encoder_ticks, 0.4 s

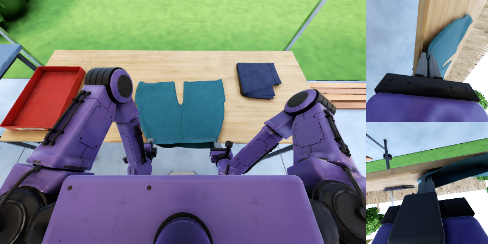R joints 81 28 25 132 -151 -113 1, 323 -176 33, 77 0 -63, 0 100 0, 2. L joints 95 -10 11 130 -18 105 -126, 338 171 30, 77 0 -64, 64 0 77, 7. Torso joints 838. Base. Head 0 64. Camera 112 0 732, 44 0 -90, 0 -100 0
2967,2366,2335,3549,325,759,2055,2,3125,1937,2178,3531,1839,3248,618,7,838,0,0,2048,2048,2778

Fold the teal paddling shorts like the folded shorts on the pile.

2950,2331,2316,3532,344,714,2113,17,3090,1939,2169,3512,1802,3296,599,6,838,0,0,2048,2048,2777
